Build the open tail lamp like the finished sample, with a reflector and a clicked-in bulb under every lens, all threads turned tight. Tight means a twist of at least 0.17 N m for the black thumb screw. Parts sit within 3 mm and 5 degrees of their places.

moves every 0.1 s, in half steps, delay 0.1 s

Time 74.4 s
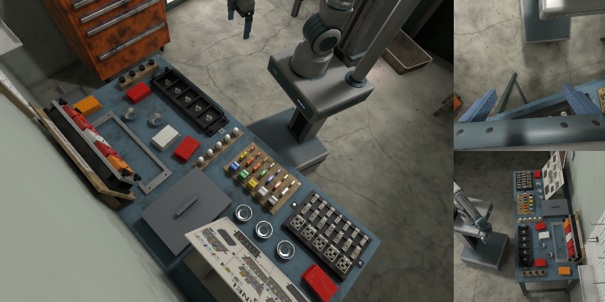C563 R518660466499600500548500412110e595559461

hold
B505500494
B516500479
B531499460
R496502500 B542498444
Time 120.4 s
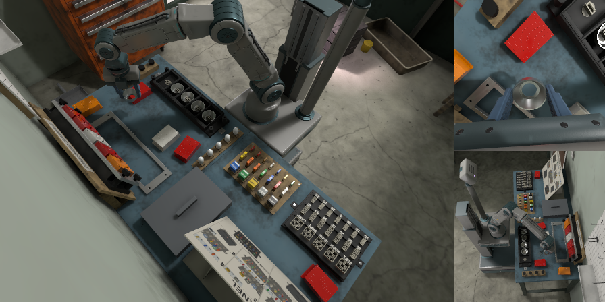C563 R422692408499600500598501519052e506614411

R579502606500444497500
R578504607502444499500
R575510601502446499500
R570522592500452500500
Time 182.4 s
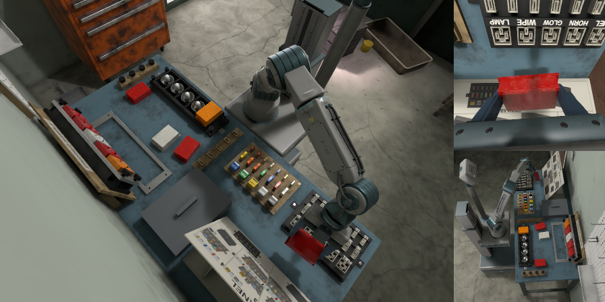C563 R567688278476591466580499440083e546617377

R428502613503466500500
R427502612502464499500
R430502609502464499500
R433500607503464500500
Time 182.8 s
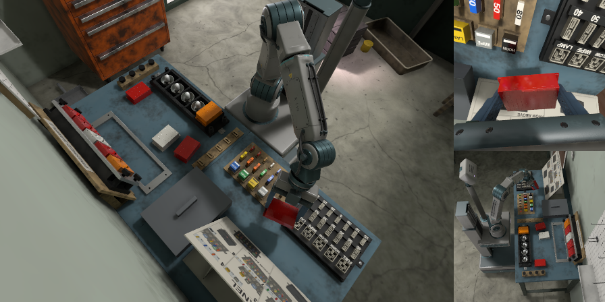C563 R552688301484591461593500462083e543605405

R435500602503464500500
R433502604503462500500
R432500605502462499500
R434500608502460499500
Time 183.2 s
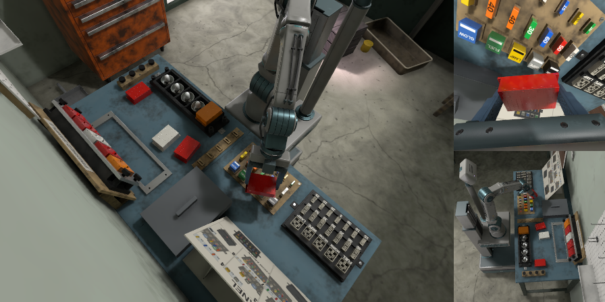C563 R538688322494591459599500487083e555601426

R433500609502460499500
R431500611502458499500
R430500612502460499500
R430502612503460500500
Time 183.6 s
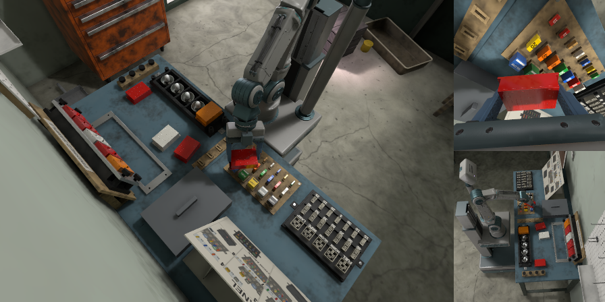C563 R524688344506591459599500514083e563602438

R430502612501460502500
R428502613501462502500
R427502614503464500500
R427502614503466500500
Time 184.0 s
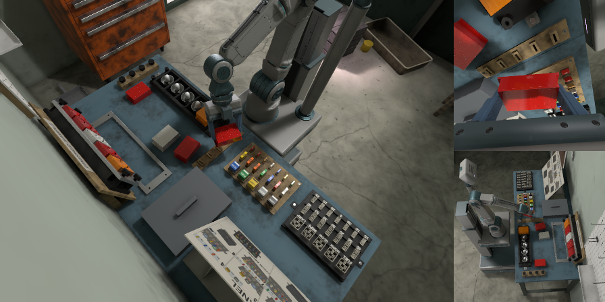C563 R509688367516591461592501540083e563602442

R425502613503466500500
R425500613503468500500
R425504613504470499500
R432520605504474499500
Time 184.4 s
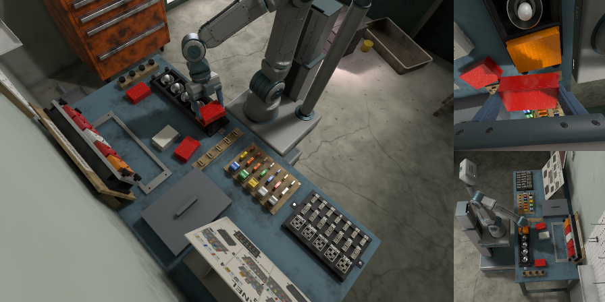C563 R494688390524591466580501560083e556602439

R441538592503478500500
R463554558503484500500
R482560525
R497544505
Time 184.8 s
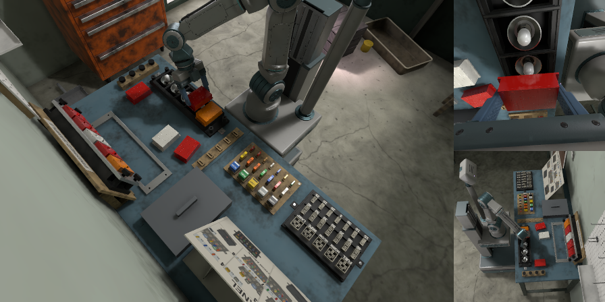C563 R483693407528591470571501571083e544601431

hold
hold
hold
hold
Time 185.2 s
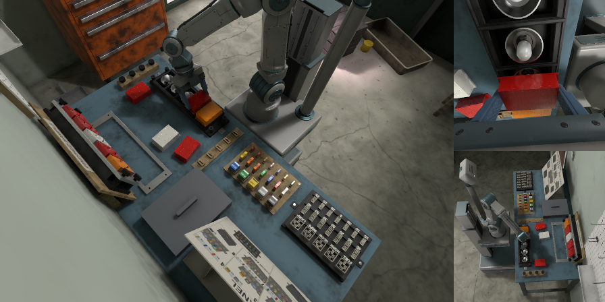C563 R482700409529591472569500572083e541602429

R497510500500498500500
R496518501
R497518503
R500512500
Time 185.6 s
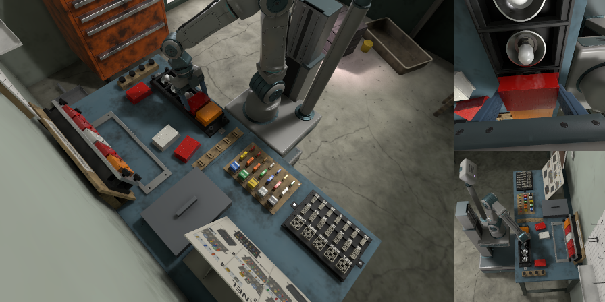C563 R481703409529591472569500573083e539602428

R500506500
R500504500
R500502500
hold
